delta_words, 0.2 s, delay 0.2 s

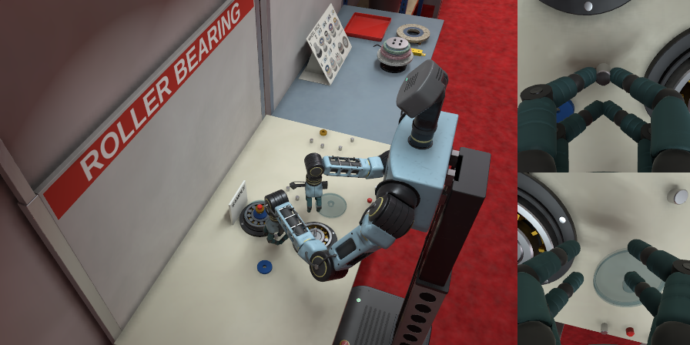R 141 1422 1172, 1 100 0, -1 0 100, 43, tips 18 -29 131, 19 30 131, -19 30 131, -19 -30 131. L -4 1438 1020, -1 100 0, 95 1 31, 9, tips 19 12 130, 19 -13 131, -19 -6 128, -19 5 128. Base. Camera 1499, -4 72 69, 100 5 0

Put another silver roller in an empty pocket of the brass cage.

R left 31 down 28 away 77 ccw 2 open 1i500500501m500500500r500500500 L right 87 up 16 near 23 cw 6 close 9t500482491i500529484m500519489r500481489 B500500500
